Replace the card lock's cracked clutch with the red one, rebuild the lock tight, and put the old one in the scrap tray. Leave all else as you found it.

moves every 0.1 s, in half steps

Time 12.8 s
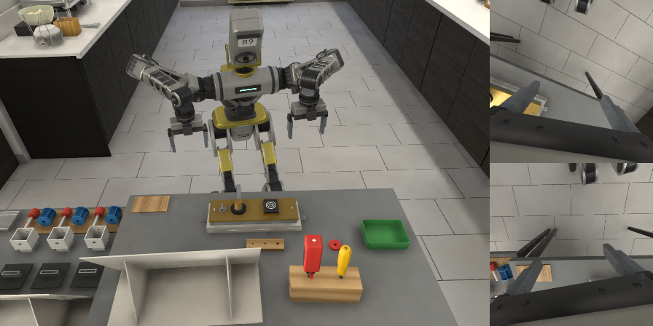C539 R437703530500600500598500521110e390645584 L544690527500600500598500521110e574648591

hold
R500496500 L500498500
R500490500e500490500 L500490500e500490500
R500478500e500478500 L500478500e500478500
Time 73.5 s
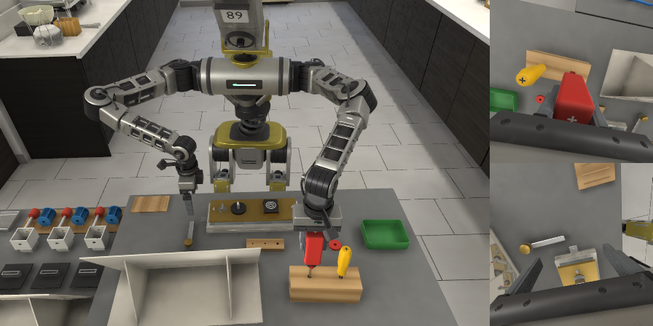C539 R447715471500600500500500600110e381633494 L532692401500600499400500506042e564620464

R602506502 L499538498
R602506502 L499532498
R602506502e592510443 L502522499e507520496
R604506501
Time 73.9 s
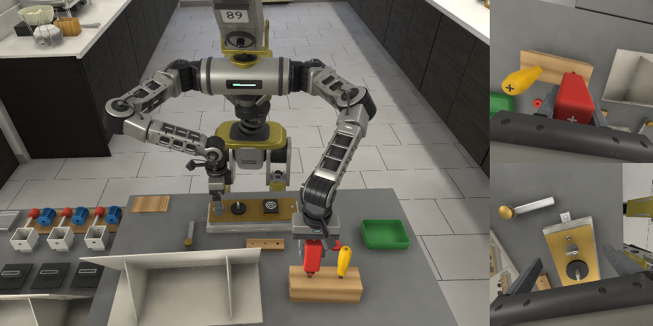C539 R470716471500600501501499600110e400636480 L532698401500600498400500506042e564624463

R605506503
R602506502
R591504502 L499500498
R572504501
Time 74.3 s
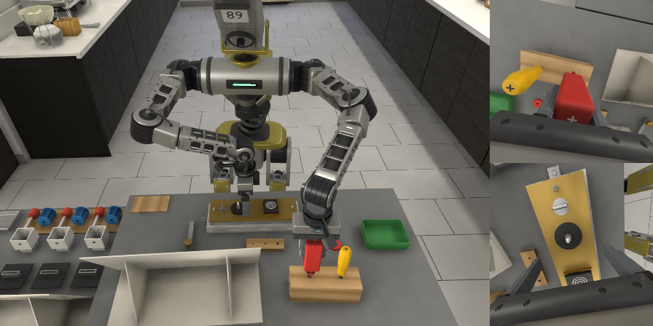C539 R491717471500600501500499600110e420640472 L532698401500600498400500506042e565625464

R545502502
R519500501
hold
hold
hold
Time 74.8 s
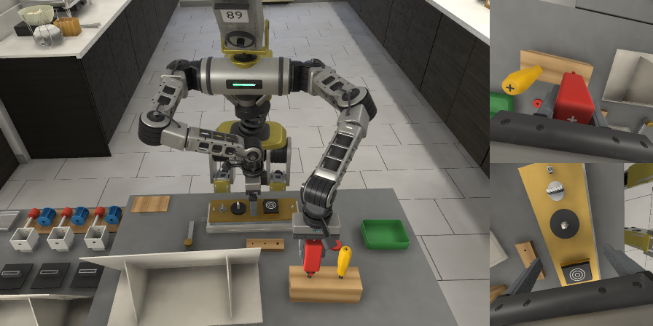C539 R495717471500600500501500600110e426641471 L532698401500600498400500506042e565625464

R499516498e504502500
R497532499
R498542501
R499544503
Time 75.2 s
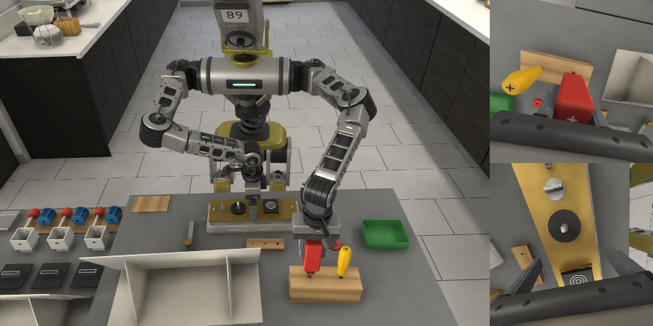C539 R494723471500600500500500600110e426644471 L532698401500600498400500506042e565625464

R500542500
R500534500
R500518500
hold
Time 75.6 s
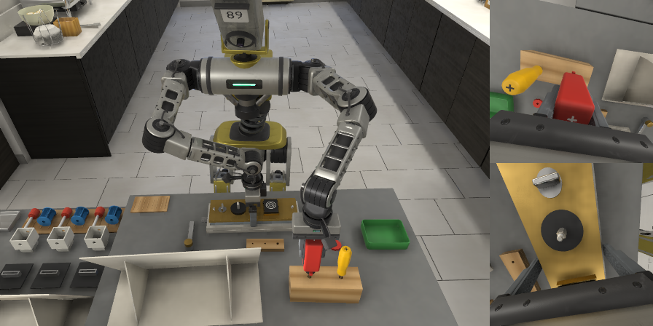C539 R494730471500600501500499600110e427648472 L532698401500600498400500506042e565625464

hold
R500500500500500500460
R500500500500500500460
R500500500500500500460
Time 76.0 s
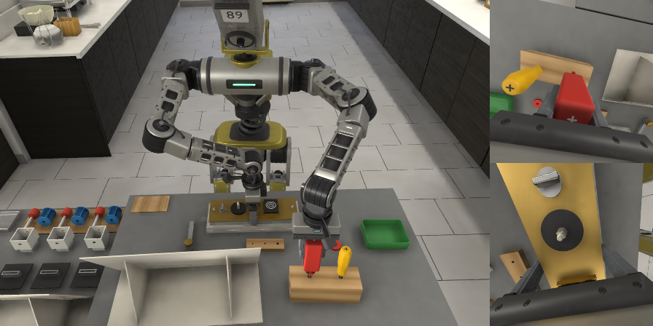C539 R494730471500600500500500600097e427648472 L532698401500600498400500506042e565625463

R500500500500500500490
R500500500500500500490
R500500500500500500490
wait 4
R500486500 L501502497500500500524
R500470500
R502456499
R500450500 L499498503
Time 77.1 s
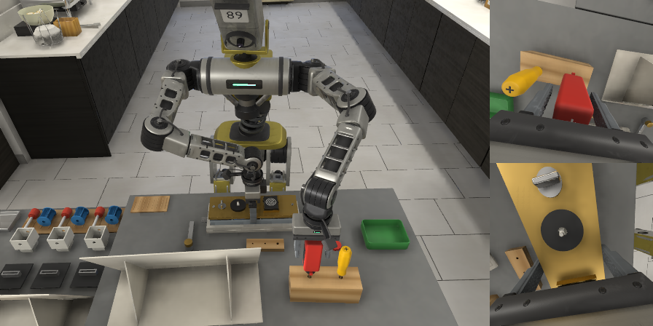C539 R494725471500600500500500600097e427645472 L532698400500600499400500506066e564625463

R500446500e496466498 L499476503
R494448501e490464499 L500448500
R474456499e471468502 L500420500
R449466499 L496408505500502500500
